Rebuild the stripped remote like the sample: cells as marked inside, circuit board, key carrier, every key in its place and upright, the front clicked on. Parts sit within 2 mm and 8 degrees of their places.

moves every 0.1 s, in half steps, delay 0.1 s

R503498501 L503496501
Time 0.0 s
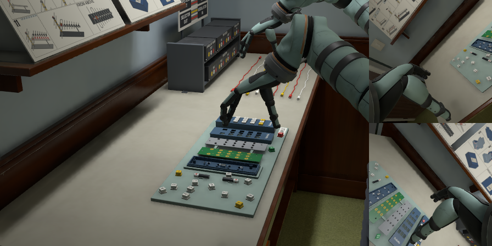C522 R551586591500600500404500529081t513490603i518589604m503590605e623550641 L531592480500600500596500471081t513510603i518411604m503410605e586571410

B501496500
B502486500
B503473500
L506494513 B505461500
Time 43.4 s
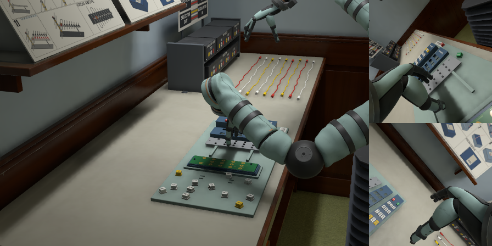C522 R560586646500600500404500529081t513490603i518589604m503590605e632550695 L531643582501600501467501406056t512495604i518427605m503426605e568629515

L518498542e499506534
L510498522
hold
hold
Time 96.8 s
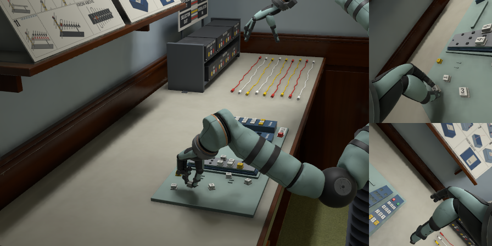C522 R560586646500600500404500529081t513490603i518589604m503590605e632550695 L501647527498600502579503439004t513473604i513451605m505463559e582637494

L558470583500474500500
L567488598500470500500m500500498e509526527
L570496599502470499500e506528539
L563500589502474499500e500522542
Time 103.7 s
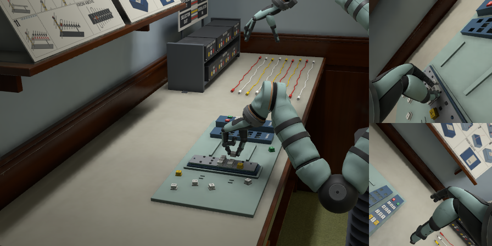C522 R560586646500600500404500529081t513490603i518589604m503590605e632549695 L530645560497600501595503468004t513473605i513450605m506463556e587647504

L500514500
L502514499500502500500
L502510499
L502504499
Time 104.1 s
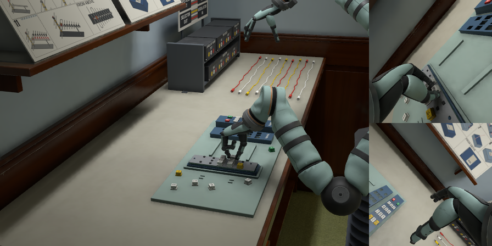C522 R560586646500600500404500529081t513490603i518589604m503590605e632550695 L530649560497600501594503467004t513473605i513450605m506463556e589649503

L502500499
hold
hold
Lt500495499i500504499
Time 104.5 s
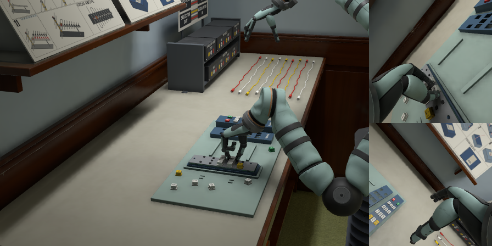C522 R560586646500600500404500529081t513490603i518589604m503590605e632550695 L530649560497600501594503467004t513473605i513450605m506463556e589649503

L503498501t500498500i500501500
Lt500501500i500499500
L502494499t500502500i500499500
L504488498t500503500i500498500
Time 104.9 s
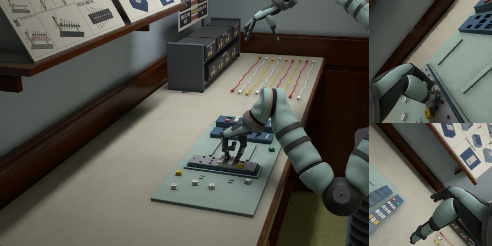C522 R560586646500600500404500529081t513490603i518589604m503590605e632550695 L530649560497600501594503467005t512474605i513449606m506463556e589649503

L505480497t500503500i500498500
L505470493500504500500t501504500i500496500
L508464480500512500500t501502500m500500502e491490491
L518474449500528500500e514494460
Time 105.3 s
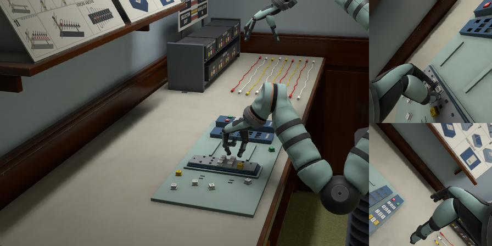C522 R560586646500600500404500529081t513490603i518589604m503590605e632550695 L530644559497600501594503465010t513477605i513446605m506463556e588647503

L525488419500542500500e540496432
L528494406500550500500m500500502e550496429
L528498411500548500500e547496442
L521510439500534500500m500500502
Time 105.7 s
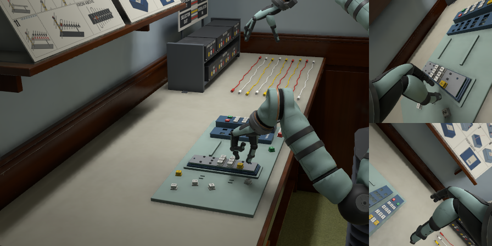C522 R560585646500600500404500529081t513490603i518589604m503590605e632550696 L536642539497600503575504434011t513478605i513445606m506463559e598646488

L511522468499518498500m500500502
L506530488
L503534496498502501500m500500502
L502532499
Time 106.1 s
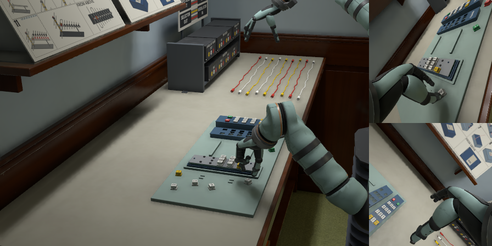C522 R560586646500600500404500529081t513490603i518589604m503590605e632550695 L537648535498600503569503428011t513478605i513445606m506463561e602648486

L503526501e514520520
L503514501e505512515
Le499504507
hold
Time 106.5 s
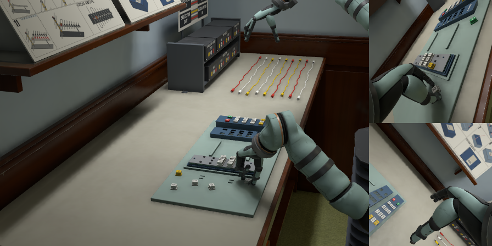C522 R560586646500600500404500529081t513490603i518589604m503590605e632550695 L537653535497600502569504428011t513478605i513445606m506463562e606652490

hold
Lt500493500i500506500
hold
Li500506500
Lt500494500i501506500
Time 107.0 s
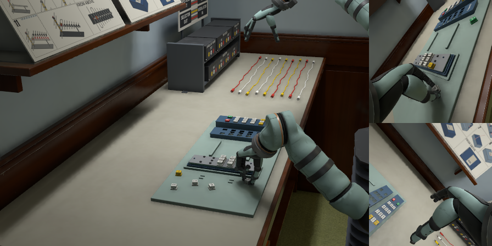C522 R560586646500600500404500529081t513490603i518589604m503590605e632550695 L537653535497600502569503428004t513473605i513449606m506463562e606652490

Lt500496499i501504499
Lt500493497i501507497m500500498
L502486499m500500497
L502464499t500491498i501509498
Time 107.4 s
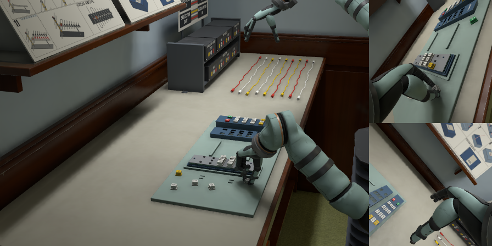C522 R560586646500600500404500529081t513490603i518589604m503590605e632550695 L537653535497600502569503428003t513472605i513450606m506463561e606652490

L494450510500512500500t501491498m500500497
L481448525500530500500m500500497e436460502
L466460541500550500500e425462523
L453480554500568500500e417464544
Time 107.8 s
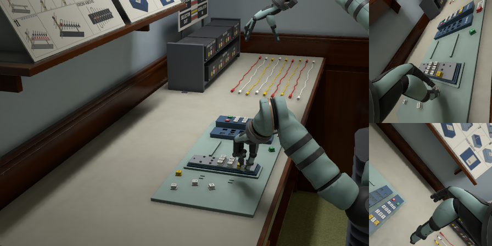C522 R560585646500600500404500529081t513490603i518589604m503590605e632550695 L534643539498600502557503418002t513471605i513450606m506463557e597646487

L447492561502576499500e416462561
L448496563502576499500e417456571
L451496559501574502500e421450576
L455496555501570502500e429444579
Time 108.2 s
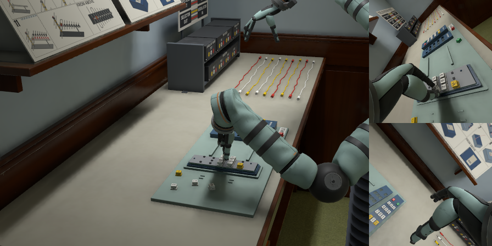C522 R560586646500600500404500529081t513490603i518589604m503590605e632549695 L523642552501600503503503400002t513471605i513450606m506463557e579637499

L465502543501554502500
L481512529499534503500
L492514515499516503500
hold
